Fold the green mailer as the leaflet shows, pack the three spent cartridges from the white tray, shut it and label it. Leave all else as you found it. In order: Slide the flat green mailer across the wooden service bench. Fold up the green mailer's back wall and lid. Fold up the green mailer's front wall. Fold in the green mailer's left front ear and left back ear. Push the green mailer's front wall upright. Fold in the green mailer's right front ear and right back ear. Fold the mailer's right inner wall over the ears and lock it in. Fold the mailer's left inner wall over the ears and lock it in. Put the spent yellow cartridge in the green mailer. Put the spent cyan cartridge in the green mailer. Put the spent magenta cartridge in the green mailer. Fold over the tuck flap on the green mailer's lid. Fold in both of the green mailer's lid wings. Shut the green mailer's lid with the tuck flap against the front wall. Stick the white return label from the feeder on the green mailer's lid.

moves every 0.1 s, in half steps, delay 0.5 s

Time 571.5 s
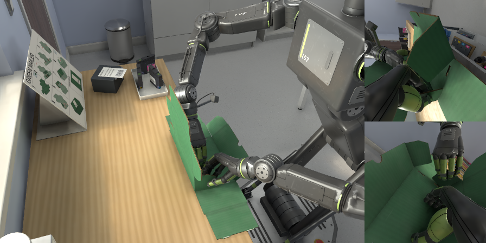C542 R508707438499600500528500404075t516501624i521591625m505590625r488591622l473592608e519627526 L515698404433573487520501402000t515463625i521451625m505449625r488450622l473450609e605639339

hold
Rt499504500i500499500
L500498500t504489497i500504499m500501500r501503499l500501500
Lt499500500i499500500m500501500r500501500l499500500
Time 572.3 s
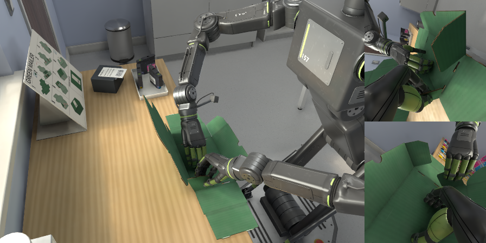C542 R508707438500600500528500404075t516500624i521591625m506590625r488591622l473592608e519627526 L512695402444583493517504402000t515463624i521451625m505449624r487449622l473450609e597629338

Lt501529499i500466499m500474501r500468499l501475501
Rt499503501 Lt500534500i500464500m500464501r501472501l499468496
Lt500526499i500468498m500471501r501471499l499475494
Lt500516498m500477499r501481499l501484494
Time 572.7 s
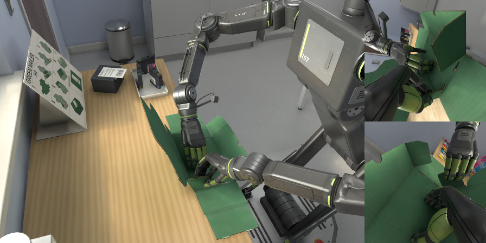C542 R508707438500600499528499404075t516500624i521591625m506590625r488591622l473592608e519627526 L512695401444583493518504402004t514466625i521449626m505447624r487447622l472448609e597629338

Lr500488499l501490495
hold
hold
hold
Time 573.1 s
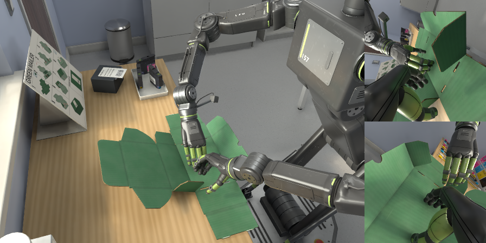C542 R508707438500600499528499404075t516500624i521591625m505590625r488591622l473592608e519627526 L512695402444583493518504402067t515497625i521413626m505416626r487413622l472416610e597629338

L501496502
L504492502
L512480503
L524464505500500497500
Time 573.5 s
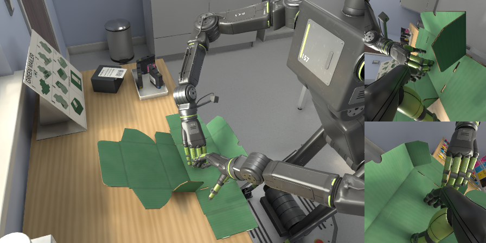C542 R508707438500600500528500404075t516500624i521590625m505590625r488591622l473592608e519627526 L512695402444583493518504402096t515512623i521394624m504394625r487393622l472396603e597629338

L525454504503500493500
L524452502504500485500
L521450502505500479500
L518448504505500479500e498468494
L512460503506500484500e499476496
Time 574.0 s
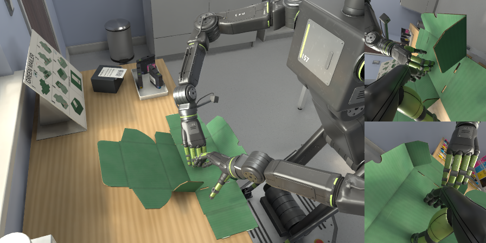C542 R508707438500600500528500404075t516500624i521590625m506590625r488591622l473592608e519627526 L513693402444583493518504402096t515513623i521394624m504393625r487393622l472396602e598628337

L507482503e499488498
L501496502
hold
hold
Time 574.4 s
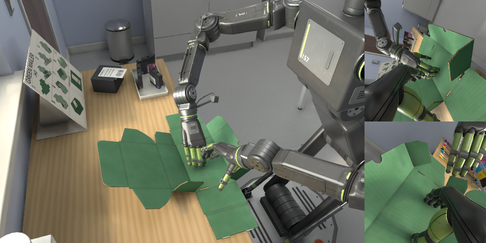C542 R508707438500600500528500404075t516500624i521590625m505589625r488591622l473592608e519627526 L519683402452588495518505402096t515513623i521394624m504393625r487393622l472396602e601623335

L516500508494496512500t500488501i500515501m500512500r500512500l500509505
L532500517489492525500
L539498524488492531500t500485501i500513500m500512500r500511500l500509504
L539500524486492532500t500487500i500511500m499512500r500511500l500510503e543544498
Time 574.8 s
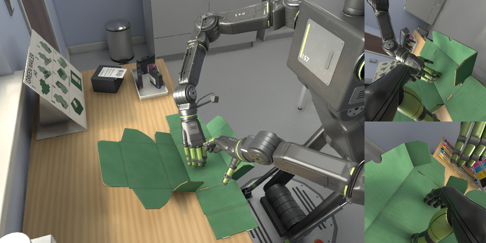C542 R508707438500600500528500404075t516500624i521590625m505589625r488591622l473592608e519627526 L521678403459591498519506402096t515513623i521394624m504393625r487393622l472396602e601620334

L535500521486490532500t500487500i500512500m499512500r500511500l500508502e548564505
L523502515490492527500t500488500i500512500m500512500r500511500l500509501e540556508
L513504508492496520500t500496500i500505500m500510500r500511500l500507501e529536506
L509506506495498514500t500497500i500503500m500505500r500505500l500506500e525532507
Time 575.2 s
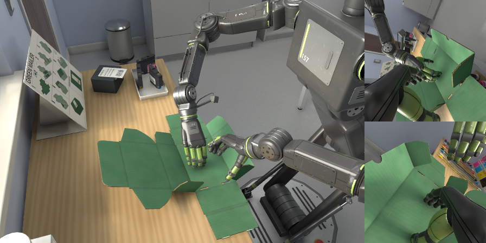C542 R508707438500600500528500404075t516500624i521590625m505589625r488591622l473592608e519627526 L527678405446584490523503403078t515500624i521409625m505405625r487405622l472405607e606621333

L509508506497500512500t500498500m500504500r500504500l500505500e530540511
L509508509497500512500t500497500e536550516
L509506513495500514500t500496500i500503500e545570529
L509506509495498514500t500498500i500501500e562586544
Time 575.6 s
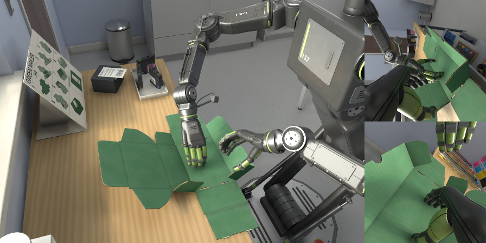C542 R508707438500600500528500404074t516500624i521590625m505590625r488591622l473592608e519627526 L532678408433571481527501404051t515486624i521422625m504419625r487417622l472415609e613631334

L511518505495498514500e579594562
L511532502495498514500i500499500e588592577
L511540502495498514500e588578585
L512540503495500514500e580558580
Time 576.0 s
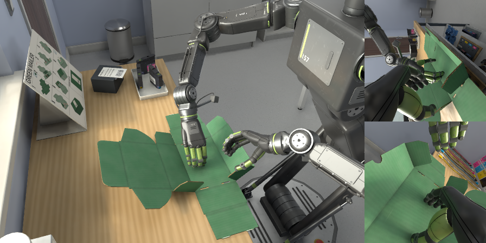C542 R508707438500600500528500404074t516500624i521590625m505590625r488591622l473592608e519627526 L534679409426564479528501404045t515484624i521424625m504424625r487423622l472421609e620639336

L512538503494500516500e569542571
L507538503494498516500e556530561
L494534499493498517500e535522549
L479526495492500520500e512518533
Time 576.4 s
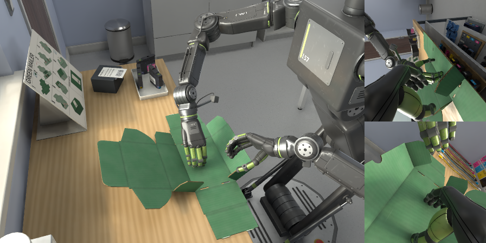C542 R508707438500600500528500404074t516500624i521590625m505590625r488591622l473592608e519627526 L536684409420556476529501404043t515482624i521425625m504424625r487423622l472421609e636658349

Rt499503500 L460514489496500515500e486518518
L449506487497500510500e467518509
L451500486e464514504
L457498489500500503500e466512505
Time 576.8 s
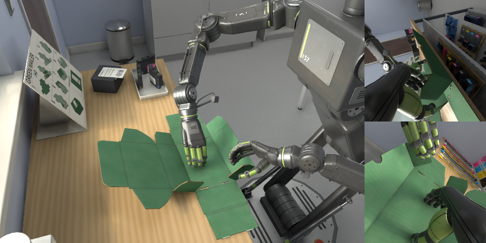C542 R508707438499600500528500404074t516500624i521590625m505590625r488591622l473592608e519627526 L538692410415545474529500404043t515482624i521424625m504424625r487423622l472421609e651668364

L456492487e465512503
L453492487e460512502
L451498486e458510503
L449502485e457508502
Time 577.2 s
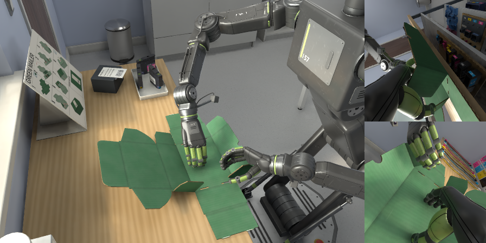C542 R508707438500600499528500404074t516500624i521590625m505590625r488591622l473592608e519627526 L529694407410535472529500404043t515482624i521424625m504424625r487423622l472421609e649672369

L452508485
L457512489
L466514490
L475514493
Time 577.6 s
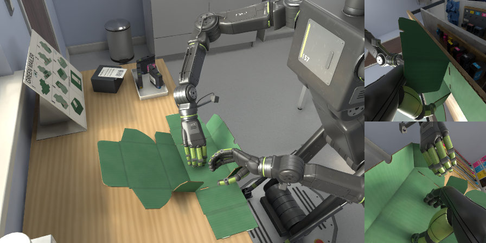C542 R508707438499600499528500404074t515500624i521590625m505590625r488591622l473592608e519627526 L520693404410534472530500404043t515482624i521424625m504424625r487423622l472421609e641675370

L488510497
L494506499
hold
hold
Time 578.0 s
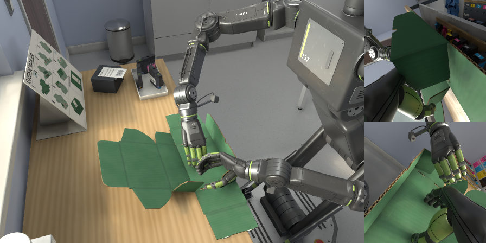C542 R508707438500600499528500404074t516500624i521590625m505590625r488591622l473592608e519627526 L510694401410535472530500404043t515482624i521424625m504424625r487423622l472421609e632676369

L496506498t500495500i500505500m500505500r500506500l500506500
hold
L496506498t500495500i500505500m500505500r500506500l500506500
Lt500496500i500505500m500505500r500506500l500505500
L498504497t500496500i500505500m500505500r500506500l500505500
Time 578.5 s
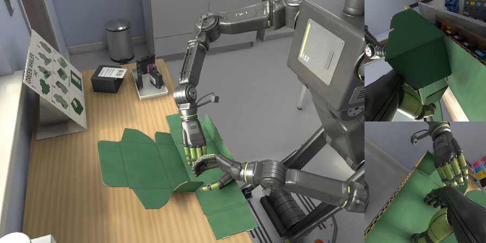C542 R508707439500600499528500404074t516500624i521590625m505590625r488591622l473592608e519627526 L508695401410535472530500404043t515482624i521424625m504424625r487423622l472421609e628676369

Lt499496500i500505500m500505500r500506500l500505500
Lt499495500i500505500m500505500r500506500l501505500
Lt500495500i500505500m500505500r500506500l501505500
Lt500495500i500505500m500505500r500506499l500505500
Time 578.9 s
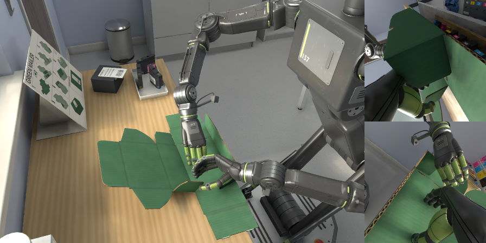C542 R508707439500600499528500404074t516500624i521590625m505590625r488591622l473592608e519627526 L507695401410535472530500405033t516477624i521430625m504430625r487429622l472428609e628676369

Lt500495500i500506500m500505500r500506499l500505500
Lt500495500i500506500m500505500r500506500l500505500
Lt500495500i500506500m500505500r500505500l500505500
Lt500495500i500506500m500505500r500505500l500505500
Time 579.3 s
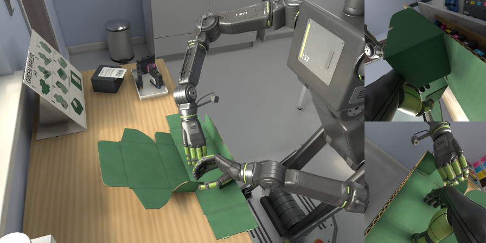C542 R508707439500600499528500404074t516500624i521590625m505590625r488591622l473592608e519627526 L507695400410535472530500405021t515472625i521436626m504436625r487437622l472434609e628676369

Lt500494500i500506500m500505500l500505500
Lt500494500m500505500l500504500
Lt500496498i500503498m500500499r500504500l500506500
Lt501490496i500506497m500501499
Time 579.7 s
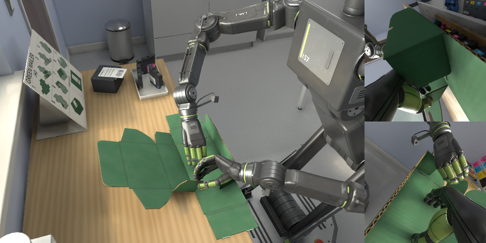C542 R508707439500600499528500404074t516500624i521590625m505590625r488591622l473592608e519627526 L507695400410535472530500405009t515466625i521443626m504442625r487445622l472441609e628676369

Lt502484494i499509496m500502498
Lt502485494i499510496
Li499511496m500504498r500501500
hold
